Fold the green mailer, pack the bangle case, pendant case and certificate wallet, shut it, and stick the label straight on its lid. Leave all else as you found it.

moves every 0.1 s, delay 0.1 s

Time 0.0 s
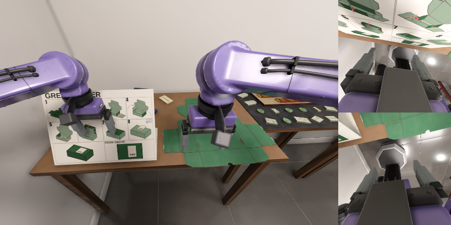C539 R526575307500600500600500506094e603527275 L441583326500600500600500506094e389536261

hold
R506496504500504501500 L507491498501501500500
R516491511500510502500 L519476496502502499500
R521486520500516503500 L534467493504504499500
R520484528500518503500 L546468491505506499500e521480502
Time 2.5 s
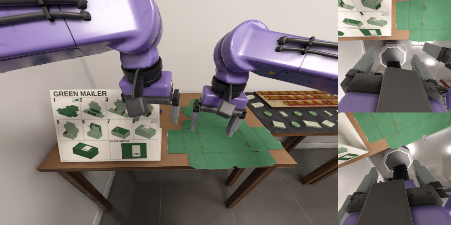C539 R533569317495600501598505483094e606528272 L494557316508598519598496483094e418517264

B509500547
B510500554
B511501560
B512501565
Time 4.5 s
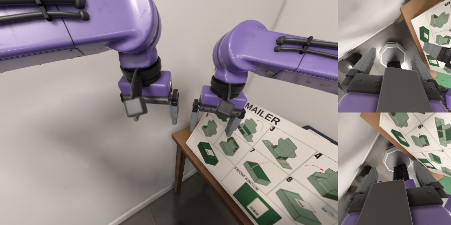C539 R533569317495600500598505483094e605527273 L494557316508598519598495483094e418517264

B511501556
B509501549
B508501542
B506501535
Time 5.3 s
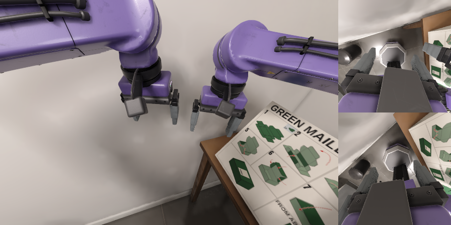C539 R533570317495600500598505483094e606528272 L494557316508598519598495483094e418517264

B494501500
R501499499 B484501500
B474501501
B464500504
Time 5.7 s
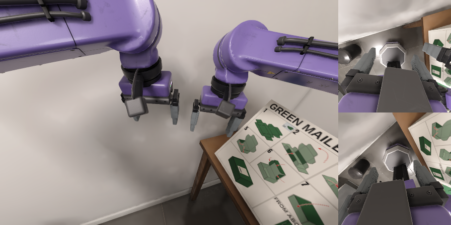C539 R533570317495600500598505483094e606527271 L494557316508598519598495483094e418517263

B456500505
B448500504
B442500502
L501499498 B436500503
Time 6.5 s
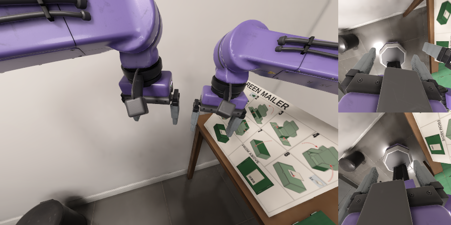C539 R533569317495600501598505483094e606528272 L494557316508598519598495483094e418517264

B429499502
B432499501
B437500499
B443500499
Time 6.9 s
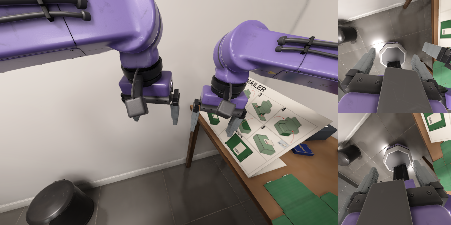C539 R533569317495600501598505483094e606528273 L494557316508598520598496483094e418517264

B450500500
B458499501
B467499500
B476500499
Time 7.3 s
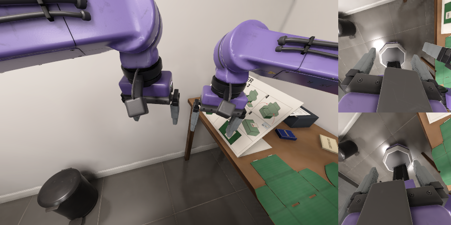C539 R533569317495600501598505483094e606528273 L494557316508598520598496483094e418517265

B486500498
B495500497
B500500492
B501500483
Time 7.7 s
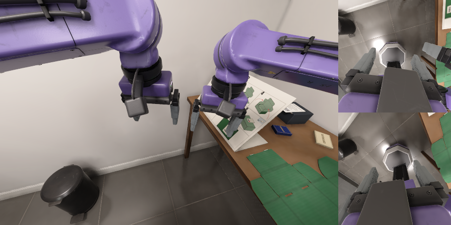C539 R533569317495600501598505483094e606528272 L494557316508598520598495483094e418517264

B500500474
B500500464
B500500456
R501500500 L501500500 B500500448
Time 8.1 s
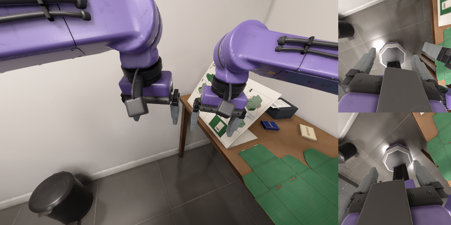C539 R533569317495600501598505483094e605528274 L494557316508598520598495483094e417517263

B500500441
L501500500 B500500434
B500500428
R501500499500501500500 B500500424
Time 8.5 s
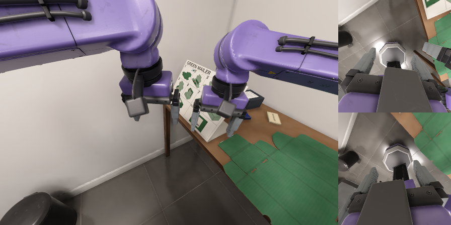C539 R533569317495600500598505483094e604528275 L494557316508598519598495483094e417517262

B500500420
B500500417
B500500415
B500500414
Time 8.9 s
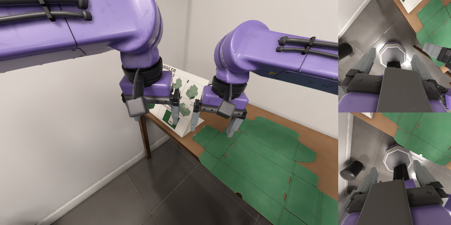C539 R534570317495600500598505482094e604528275 L494557316508598519598495483094e417517261

B500500415
B500500416
B500500419
B500500423
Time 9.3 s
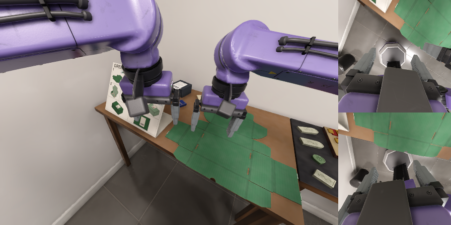C539 R533570317495600500598505482094e604528275 L494557316508598519598496483094e417517261

B501500428
B501500433
B500500439
B500500447
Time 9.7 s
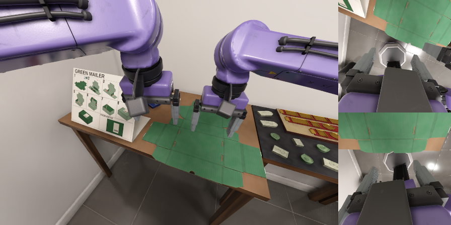C539 R533570317495600500598505482094e606528272 L494557316508598519598496483094e418517264

B500500455
B500500464
B500500473
R499500500 L499500500 B500500482
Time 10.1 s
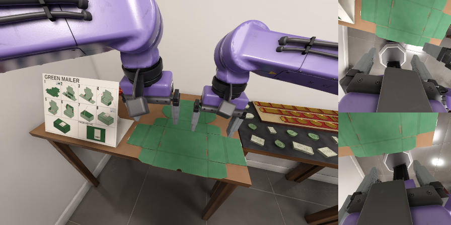C539 R533570317495600500598505483094e605528273 L494557316508598519598496483094e418517263

B500500491
R498500500500499500500 L498500500
hold
L499500500
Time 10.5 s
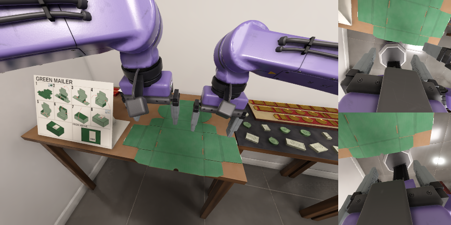C539 R533570317495600500598505483094e606528272 L494557316508598519598496483094e418517264

hold
hold
L500500500
L499503507
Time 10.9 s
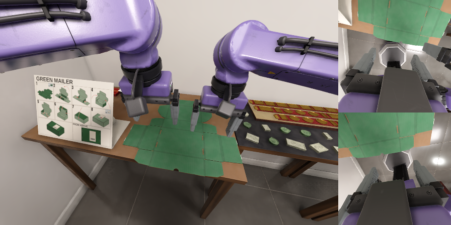C539 R533570317495600500598505483094e606528272 L494557316508598519598496483094e418517264

L495512526500500499500
L489528554499499498500
L480547580499499497500
L471563592500500499500
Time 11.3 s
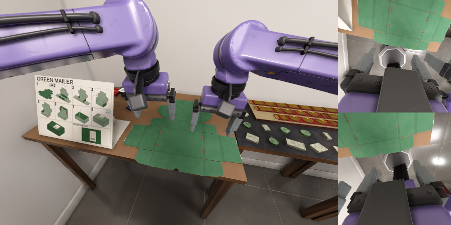C539 R533569317495600501598505483094e605528273 L492562328509598519598494484094e418519268

L466568585501500501500
L470558563502501503500
L481536535
L492515514
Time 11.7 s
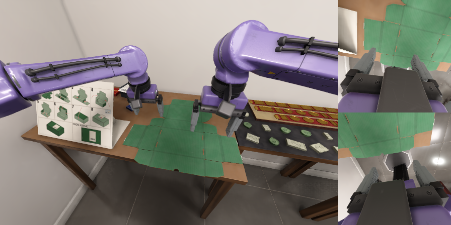C539 R533570317495600500598505483094e606527272 L481584354508598518598495483094e419529282

hold
hold
hold
R501503501 L500502504
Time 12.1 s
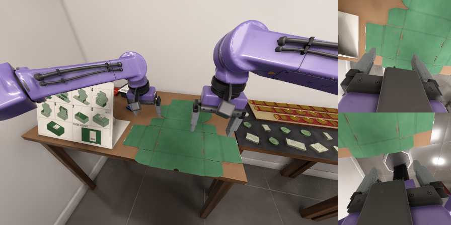C539 R533570317495600500598505483094e606528272 L480586356508598520598496483094e419531284

R508520502 L503514519
R517539503 L507528536
R524554505e526528504 L510540549
R526559506e527532505 L512544553
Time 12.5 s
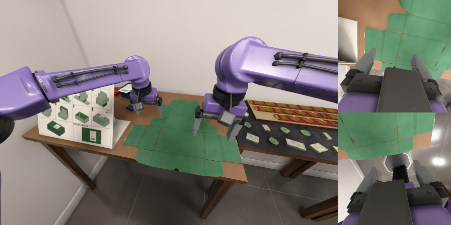C539 R538580318495600501598505483094e611533273 L482593366508598519598496483094e425536291

R525559505e525533504 L510549548
R523558504e523533503 L508549538
R519559503e519531503 L505537523
R515557503e515528504 L502519511
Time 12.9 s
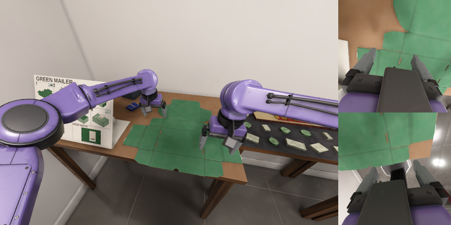C539 R546601320495600500598505483094e619544274 L485609380507598519598496483094e434549300

R509540501
R504520500
hold
R500500500 L500500500
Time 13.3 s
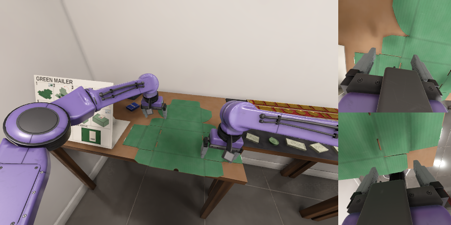C539 R548612320495600500598505483094e621549275 L485611381508598520598496483094e434550300

hold
hold
hold
R499521498 L500520499
R498539497500501499500 L501539499
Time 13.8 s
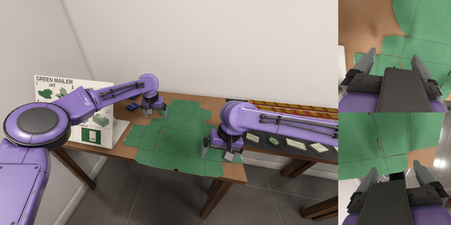C539 R548611320495600501598505483094e621549275 L485611381508598520598496483094e434550300

R498543497 L501543499
R499529499e501511507 L500530500
R500513499e502508503 L500513499
hold
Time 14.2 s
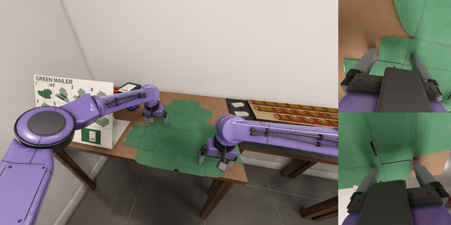C539 R548624319496600500598504482094e621552278 L485623381507598520598496483094e434553301

R500503499500500501500
L500503499
R500503499
R501503500500500501500 L500503498499499499500
R504502503500496501500 L497502492498496499500
R507501508500492501500 L494501484496491499500e489493496
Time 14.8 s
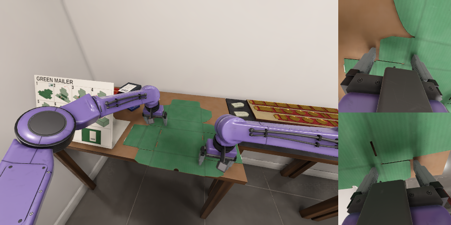C539 R548624320497600501598503483094e621552279 L485623381507598521598497483094e434553302

R511500515500487501500 L491501474494486500500e486488493
R513500519500483501500 L490501470493483500500
R514501521500481501500 L489502468492482500500
R514501519501481501500 L489502469492482499500
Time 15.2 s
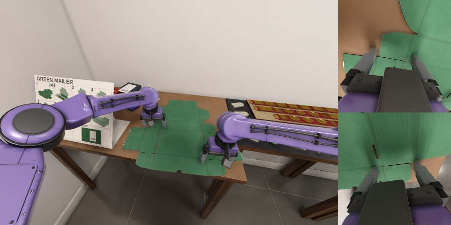C539 R551624324497600500600503498094e622555279 L482623372504599516600496498094e429548299

R512501517501483501500 L491501471493483499500
R510500514501485501500 L493501476494486499500
R508497511500490501500 L493497489496490499500
R506492509 L493492502497495499500
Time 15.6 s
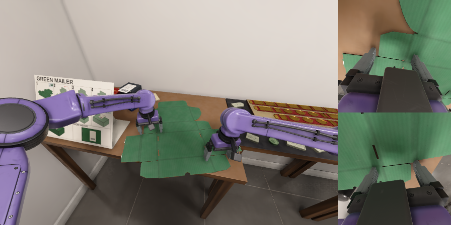C539 R555624329497600499599503515094e623556279 L479623364502599510599496516094e427544296

R501483516 L493483512495498499500
R496476527 L495477513493500498500
R492480543e478489524 L497482509494501498500
R489489554e471493532 L499491505
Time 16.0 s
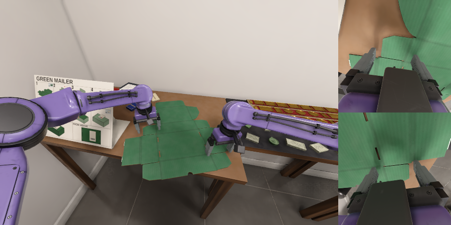C539 R556618336496600499598504519094e619553282 L476618366504600503598495521094e428545297

R488497560e466498537 L499498502499500500500
R487500562
R487501562
R487500563
